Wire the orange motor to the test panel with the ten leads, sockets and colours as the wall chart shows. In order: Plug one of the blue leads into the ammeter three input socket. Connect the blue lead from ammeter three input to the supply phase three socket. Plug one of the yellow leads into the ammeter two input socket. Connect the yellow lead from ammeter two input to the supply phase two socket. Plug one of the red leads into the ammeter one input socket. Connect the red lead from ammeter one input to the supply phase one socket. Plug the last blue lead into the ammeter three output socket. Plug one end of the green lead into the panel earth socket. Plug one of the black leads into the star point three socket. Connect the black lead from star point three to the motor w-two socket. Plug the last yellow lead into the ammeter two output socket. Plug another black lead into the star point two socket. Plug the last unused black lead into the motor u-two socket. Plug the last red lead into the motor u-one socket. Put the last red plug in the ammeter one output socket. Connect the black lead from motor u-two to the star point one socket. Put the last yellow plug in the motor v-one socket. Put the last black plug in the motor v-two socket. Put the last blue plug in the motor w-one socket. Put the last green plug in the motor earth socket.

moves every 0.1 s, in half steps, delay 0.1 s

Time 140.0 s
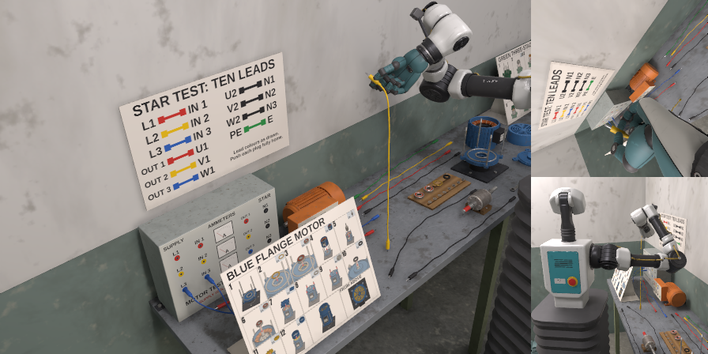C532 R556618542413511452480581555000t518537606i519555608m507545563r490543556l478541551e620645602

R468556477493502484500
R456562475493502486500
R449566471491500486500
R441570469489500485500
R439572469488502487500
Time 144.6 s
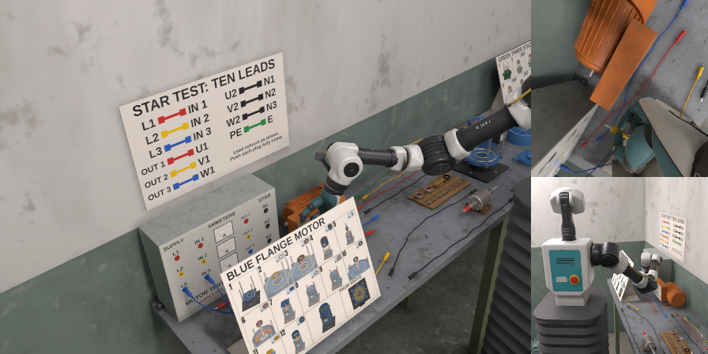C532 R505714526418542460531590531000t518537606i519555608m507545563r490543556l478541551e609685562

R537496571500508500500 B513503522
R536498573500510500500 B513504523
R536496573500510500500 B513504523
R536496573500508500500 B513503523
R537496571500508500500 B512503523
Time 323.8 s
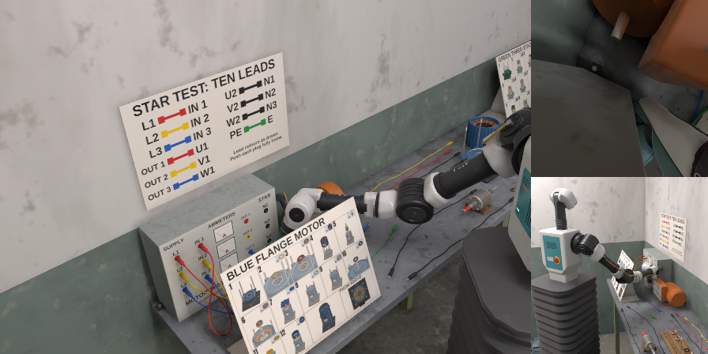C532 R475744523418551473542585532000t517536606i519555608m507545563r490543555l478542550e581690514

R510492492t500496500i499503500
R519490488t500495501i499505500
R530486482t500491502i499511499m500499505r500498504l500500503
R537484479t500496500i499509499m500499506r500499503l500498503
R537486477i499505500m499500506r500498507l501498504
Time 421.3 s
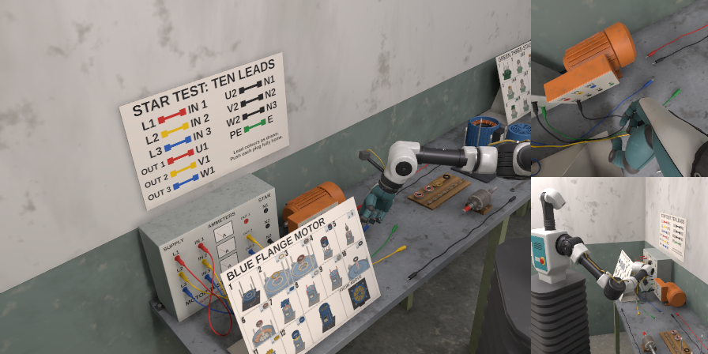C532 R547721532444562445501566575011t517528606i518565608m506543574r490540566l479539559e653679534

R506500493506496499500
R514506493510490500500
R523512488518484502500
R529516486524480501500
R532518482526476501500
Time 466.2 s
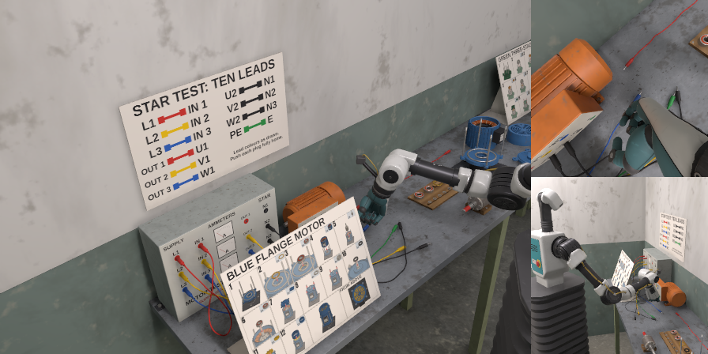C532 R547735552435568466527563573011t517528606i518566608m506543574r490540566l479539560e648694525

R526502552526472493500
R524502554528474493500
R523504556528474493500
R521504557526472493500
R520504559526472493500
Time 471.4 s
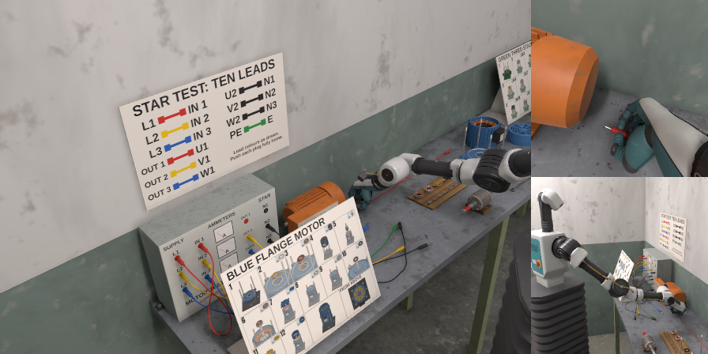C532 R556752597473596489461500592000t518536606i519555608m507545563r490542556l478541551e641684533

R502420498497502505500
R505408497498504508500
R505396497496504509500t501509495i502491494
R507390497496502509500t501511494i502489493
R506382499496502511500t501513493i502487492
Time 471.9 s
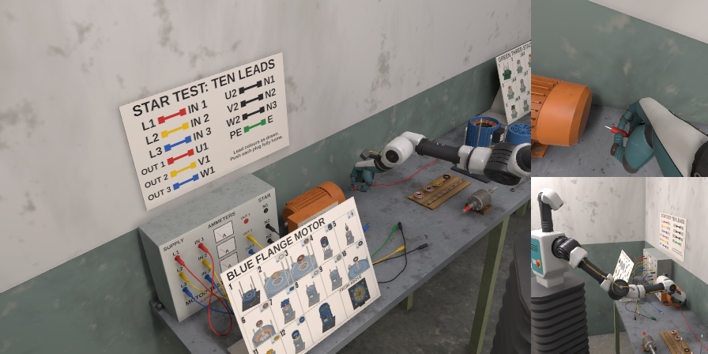C532 R557732597468594488464500593000t518536606i519555608m507545563r490543556l478542551e650682538

R506382499496500511500t501515491i501485490
R506382499496498511500t502517490i503484489
R506382501493496513500
R508382500493496513500t502514492i503486490
R508382502495496513500t501510495i502490493m500500499r500500499l500501499
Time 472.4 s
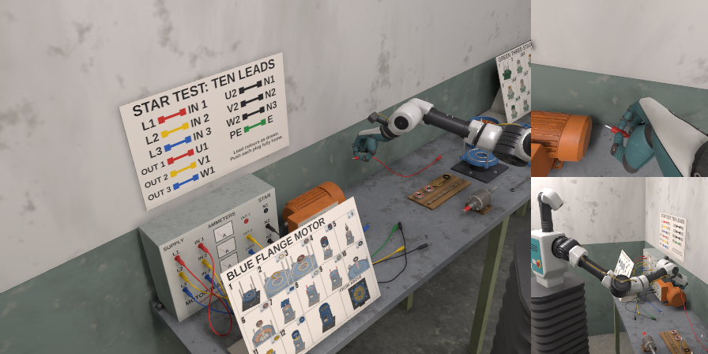C532 R558702598458589484464500593000t518536606i519555608m507545563r490543556l478542551e657671545

R508384500495496513500t501508496i502492494
R506382499495494515500
R506384499495494515500
R508382500497494516500
R508382500497496514500
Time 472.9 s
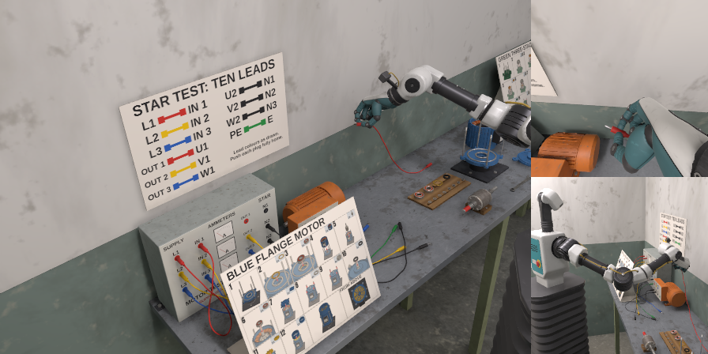C532 R559672598448583478460499592000t518536606i519556608m507545562r490543555l478543550e660660551

R509384498495496513500
R511384496495494513500
R511386496496494511500
R513388495496496509500
R514390491498496510500
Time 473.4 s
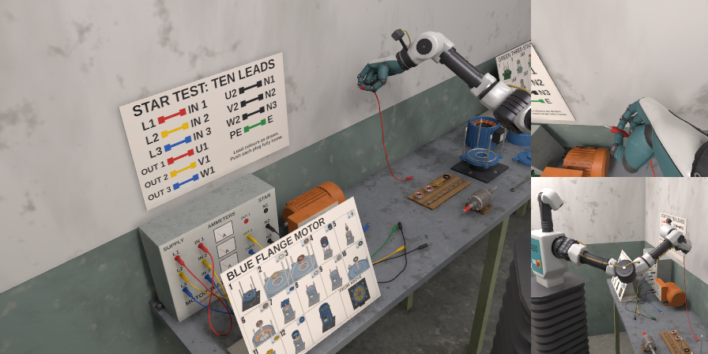C532 R562642599440575473456497590000t519536605i519556608m507545562r490543555l478543550e657650553

R519398488498496510500
R523410486498496510500
R528424485498496508500
R530436484500496508500
R528450483501496506500
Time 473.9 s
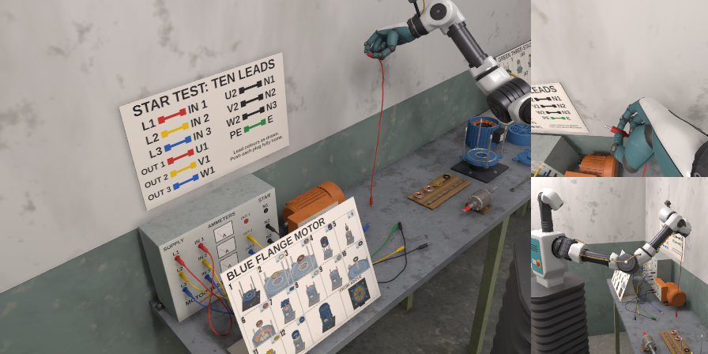C532 R566618596435569469453496588000t519536605i519556608m507545562r490543555l478543550e653642555

R526462485501498504500
R519472488499498504500
R512480490
R506488493
hold
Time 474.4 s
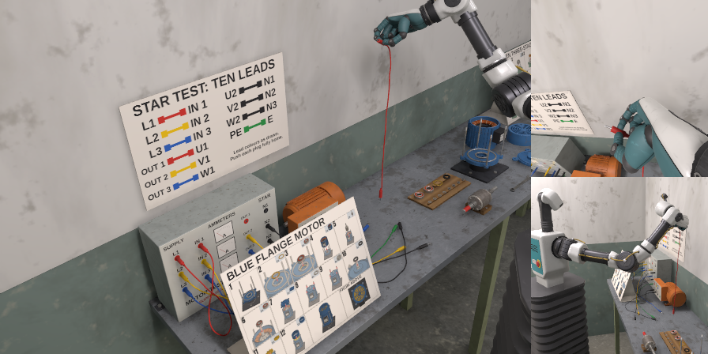C532 R572609594433567468452494587000t519536605i519556608m507545562r490543555l478543550e656639555

hold
hold
R501496496
hold
hold
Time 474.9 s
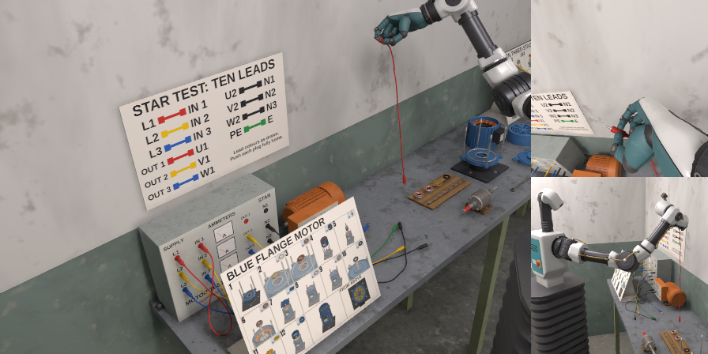C532 R572609593433567467451494587000t519536605i519556608m507545562r490543555l478543550e656639555

hold
hold
hold
hold
hold
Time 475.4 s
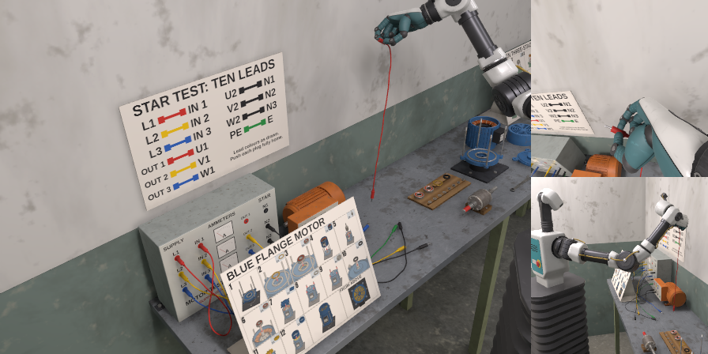C532 R572609593433567467451494587000t519536605i519556608m507545562r490543555l478543550e656639555

hold
R499498494
R497502493
R496508491496502497500
R494514489493504496500
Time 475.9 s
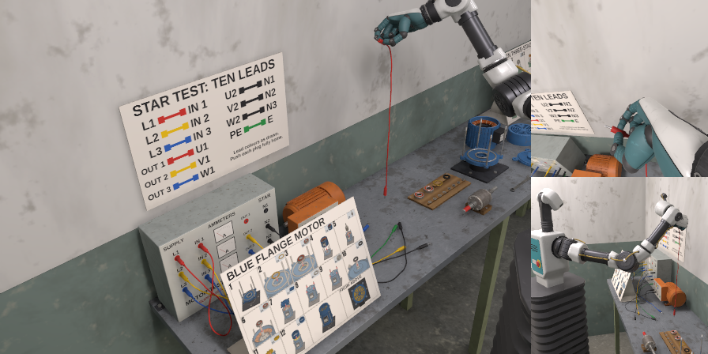C532 R572609593433567467451494587000t519536605i519556608m507545562r490543555l478543550e656639555

R489522483491506494500
R488528479491508494500
R484536476489508494500t500507497i501491494m500500501r500500501l501499501
R483540474487510493500
R480548469484512491500
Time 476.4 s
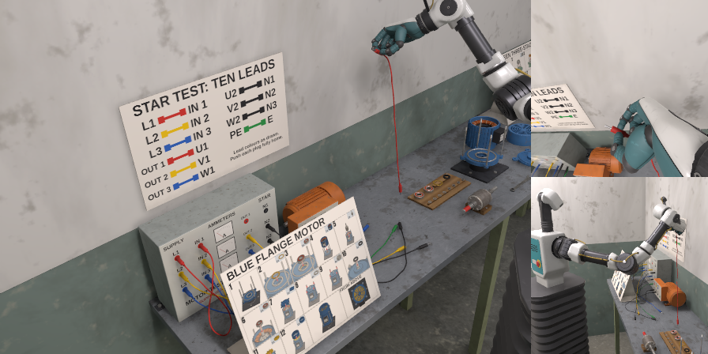C532 R569616589434567466456503590000t518536606i519556608m507545562r490543555l478542550e657642555

R479554465482512490500
R473560462481514492500
R470568457479516492500
R467574452478518489500
R464578448478518489500
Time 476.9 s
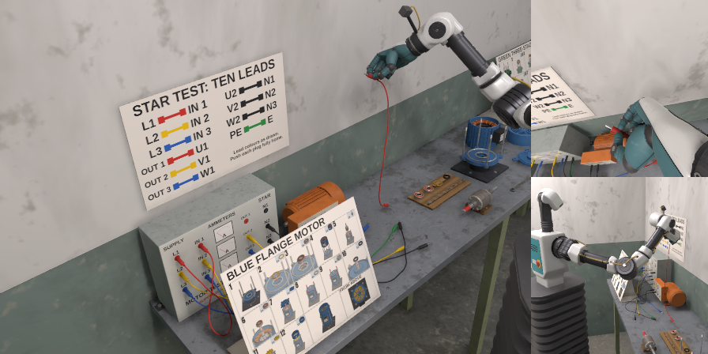C532 R563632581434566463469521593000t518536606i519555607m507545563r490543556l478542551e657648554

R462580445477520491500t501509496i502490493
R463584443475520493500t501508497i502491494
R463584443475520493500
R463584443475522493500
R462584445477522493500
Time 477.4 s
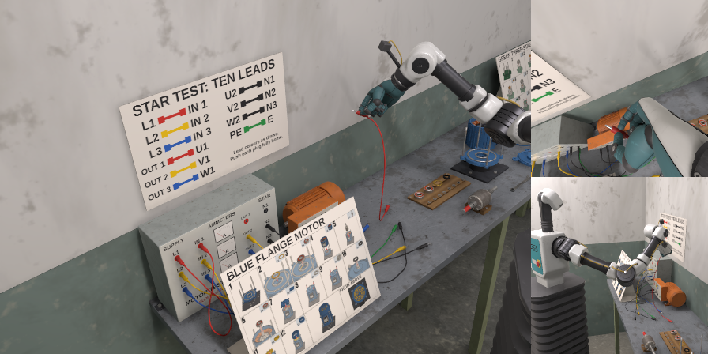C532 R553654567432562461488543590000t519536606i519555607m507545563r490543556l478542551e651661550

R463586443477522493500
R463588443475522493500
R464586446477522493500
R465588450477522493500
R467588452476522495500
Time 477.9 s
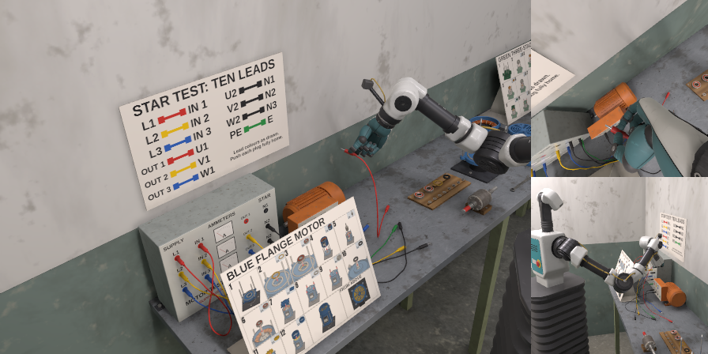C532 R542678553428558462508562578000t519536606i519555607m507545563r490543556l478542551e642676540

R467590452476524495500
R467590452477524493500
R465592452477524493500
R465590454476524495500
R468588455478524496500t500509496i502490494
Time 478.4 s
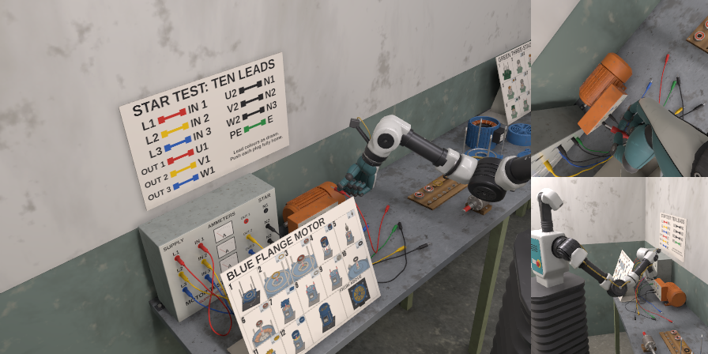C532 R533702542423554465526576560000t519536606i519555607m507545563r490543556l478542551e634689526

R472582457480522496500t501511494i503488492
R475572462482518496500t501513493i503487491
R478562467485516495500t501515491i503485489
R483548474489514496500t502517490i504483488
R486534479492512498500t502516491i504484488
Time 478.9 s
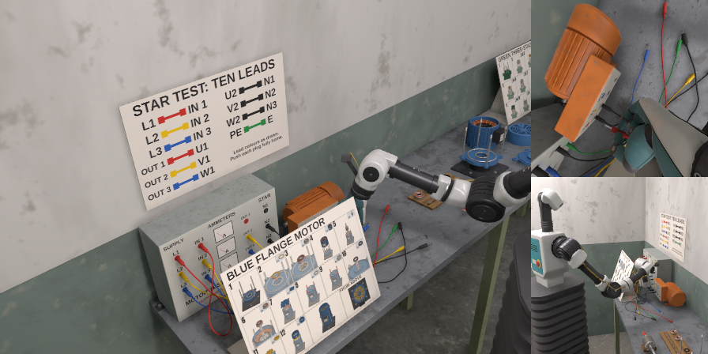C532 R525723532420552471539583540000t518536606i519555608m507545563r490543556l478542551e628695514

R493522484494508499500t501511494i503488492m500500499r500501499l500501499
R496512489496504499500t500507496i502491494
R499504494
hold
Rr499499500l500499501
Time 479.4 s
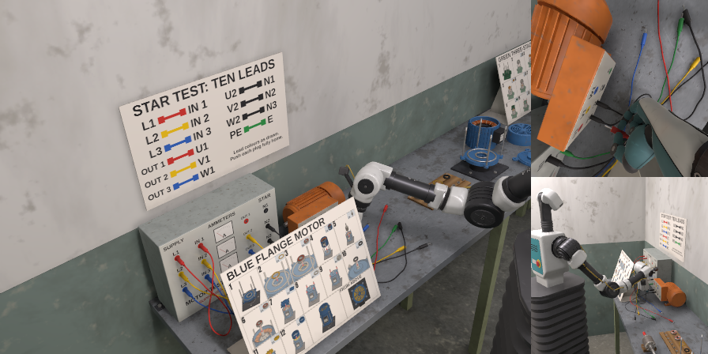C532 R522730529418551473542584533000t518536606i519555608m507545562r490544555l478543550e626696511

hold
hold
R484496501
R468496506502498502500
R464494507
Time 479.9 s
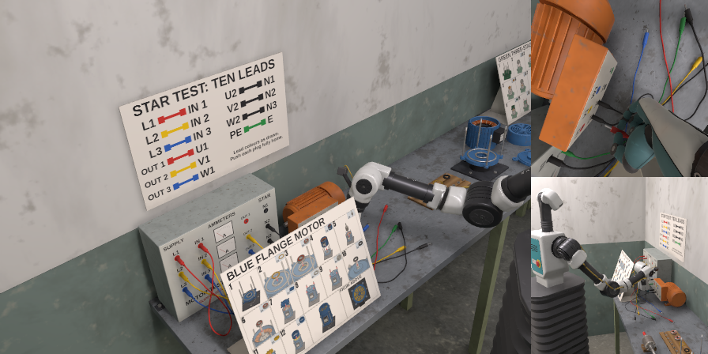C532 R520730530418551473542585533000t518536606i519555608m507545562r489543555l478542551e625695511

R471496504502498502500
R475496503
R483496503502500500500
R487494502
R494496499
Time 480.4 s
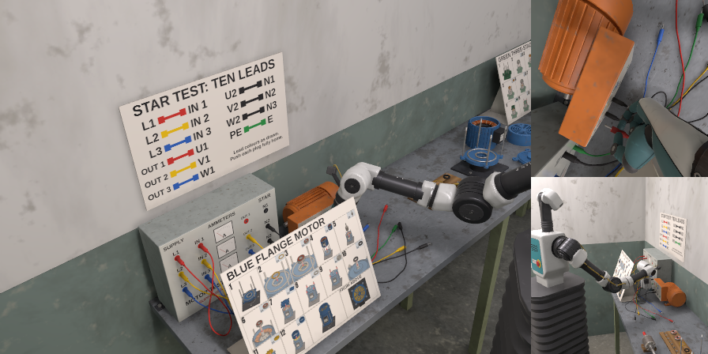C532 R513730531418550473540585535000t518536606i519555608m507545562r489543555l478542551e618691510

hold
R500496498
hold
hold
hold
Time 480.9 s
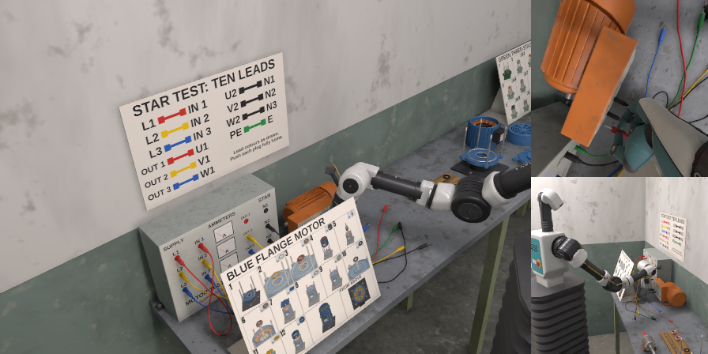C532 R512730532418550473540585535000t518536606i519555608m507545562r489543555l478542551e617690510

hold
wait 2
R500498498
R498498500
R496498501
R495496503
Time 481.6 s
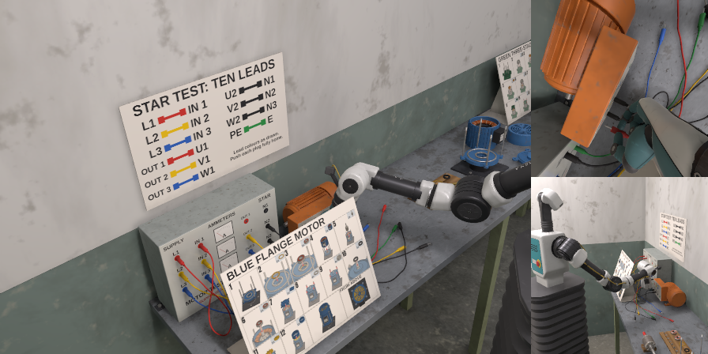C532 R512730532418550473540585535000t518536606i519555608m507545562r489543555l478542551e617690510

R497496505
R497496505
R497496505500502500500
R495494503498502500500
R497494504496502499500
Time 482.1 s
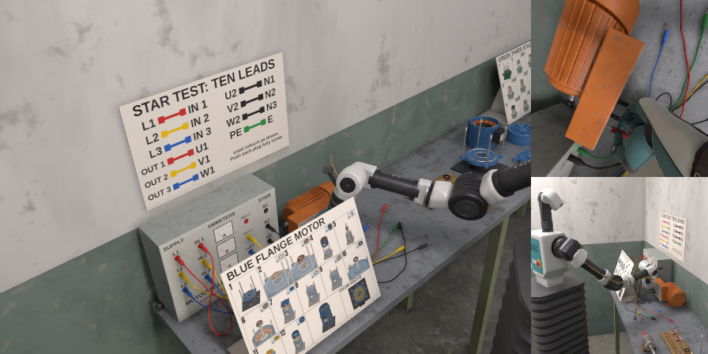C532 R511730533418550473541585534000t518536606i519555608m507545562r489543555l478542551e615688511

R498494502498502500500t501509496i501490493m500500501
Rt502511495i502488492
Rt502513493i502487490
R500494500500500500500t502515492i502485489
Rt503517491i503484488
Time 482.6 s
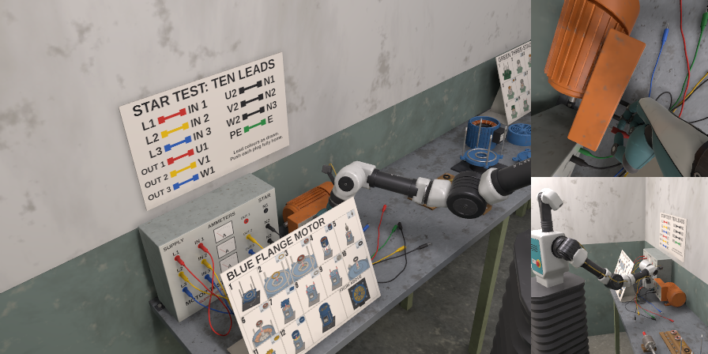C532 R510730534418550473541585532000t518536606i519555607m507545563r489543555l478542551e614687511

Rt503519489i504482486
hold
hold
R497496504
R494494509
R491494513
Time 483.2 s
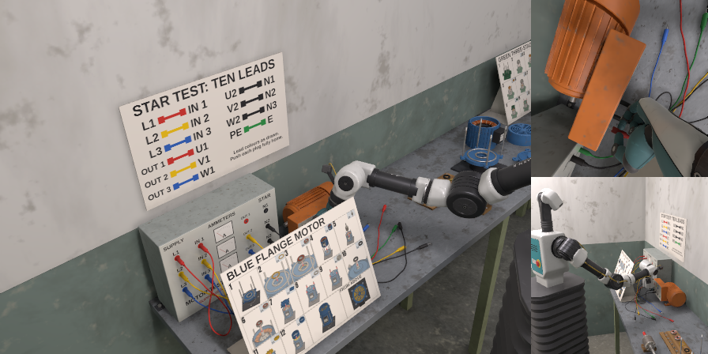C532 R510730534418550473542585532000t517536606i519555608m507545563r489543555l478542551e614687512

R489494514
R489492516
R488492518
R489492516
R489492514
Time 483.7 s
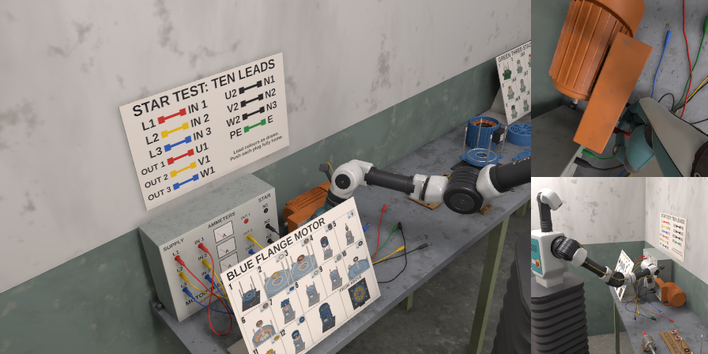C532 R509729536418550473542585532000t515537605i519556608m507545563r489543555l478542551e612684513

hold
hold
Rt506518490
R492494509
R500494500
R506496491
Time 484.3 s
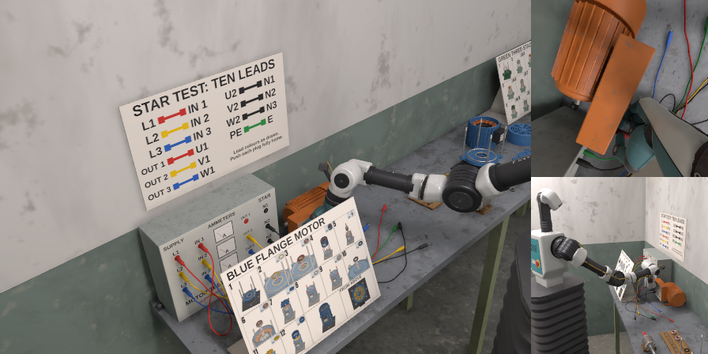C532 R508729537418551473542585532000t515537605i519556608m507545563r489543555l478542551e611683513

R506496491
hold
R504496493t505516491i504484487
Ri504484488
hold
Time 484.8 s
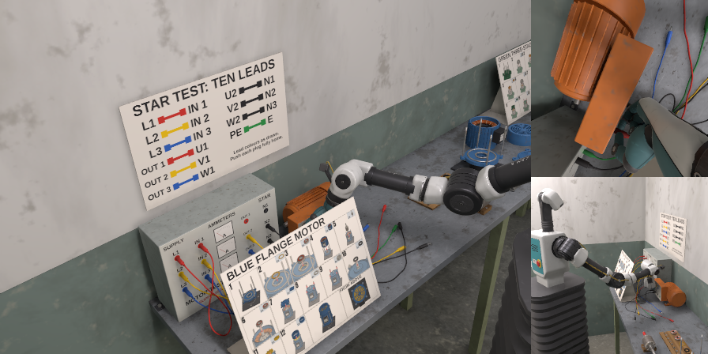C532 R509729536418550473542585532000t517537606i519555608m507545563r489543555l478542551e613685512

Rt504518489i504482486
hold
R503496496t502510495i502490494
R500496498t499500500i499500500
R505494497t500498500i500502500
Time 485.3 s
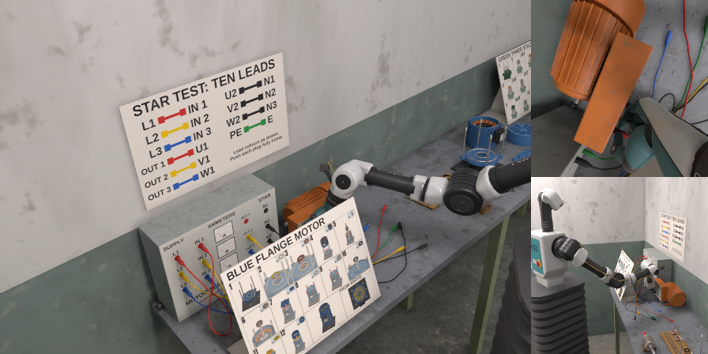C532 R509729536418550473542585532000t519536606i519555608m507545563r489543555l478542551e613685512

R515494495t500495501i499504500
R530492492t500492499i499509499m500499503r500499502l500500501
R543490488t500493502m500499507r500498506l501497503
R548488485t499497500m500498507r500499504l501499504
R549490481m500499507r501497504l501498506
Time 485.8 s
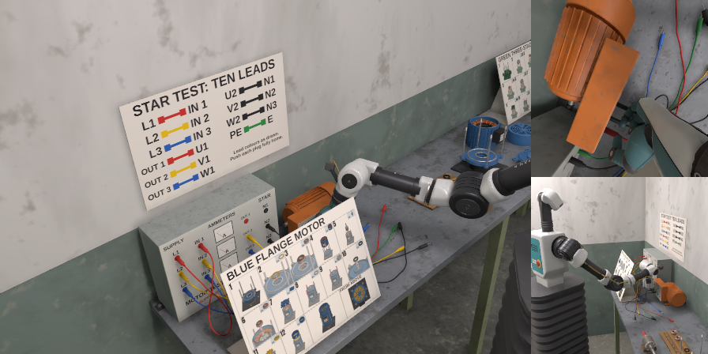C532 R514728535418550473542585532010t518529606i518563607m507544566r490542558l478541552e618689513

R542492484m500500505r500499505
R533494486i500500501l501499504
R523494488
R516496491r500500502
R511496494l500500501
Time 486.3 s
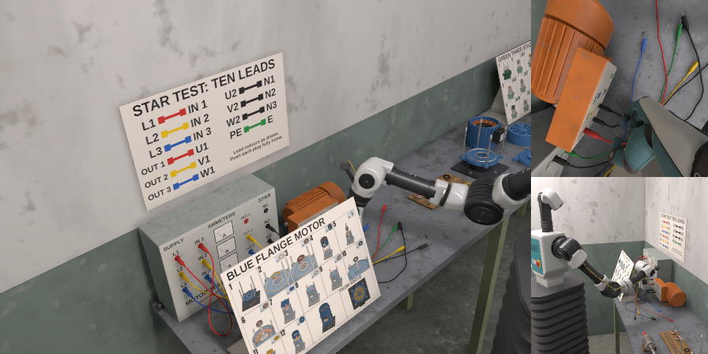C532 R524727531418550473542585532011t517529606i518565608m507543573r490540565l479539559e627695513

Rm500500501r500500501
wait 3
R500496498
hold
hold
R504498501497502495500
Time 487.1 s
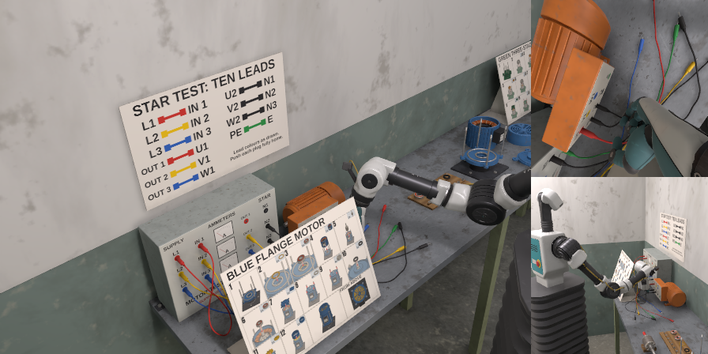C532 R525727531418550473542585532011t517529606i518565608m507543574r490540566l478539560e629696513

R505500505494506489500
R508500510490512482500
R510498512487514475500
R514498513485516472500
R514498511485516472500
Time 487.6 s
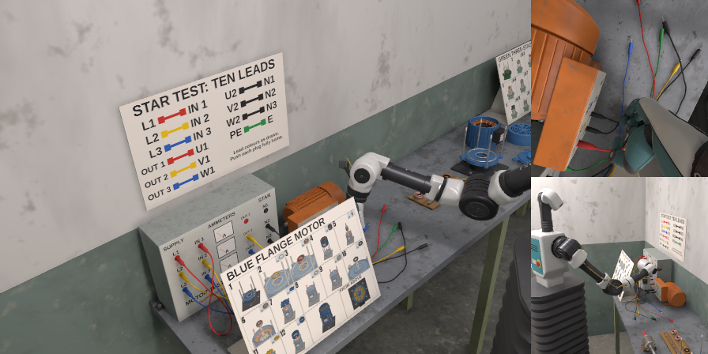C532 R527728534424560475556580521011t517529606i518565608m507543574r490540566l478539560e624692515

R516500511485516472500
R516498511485514472500
R513496507488512477500
R509494504493508484500
R506494499495504493500
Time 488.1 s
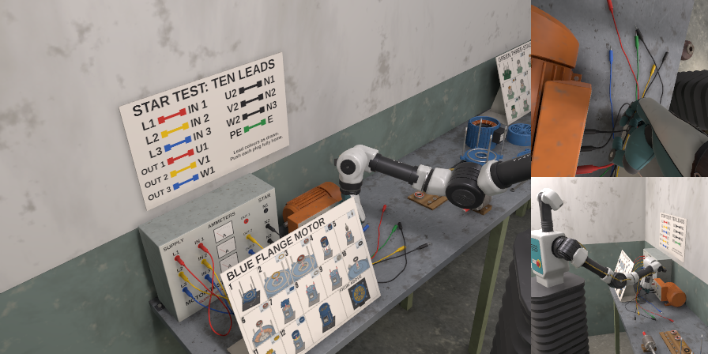C532 R531729537436573476574567504011t517529606i518565608m507543574r490540566l478539560e616684517

R502494498498502498500
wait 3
R502498498
R504498501 B500500501
R508498502500502500500 B500499503
R510496502 B500498505
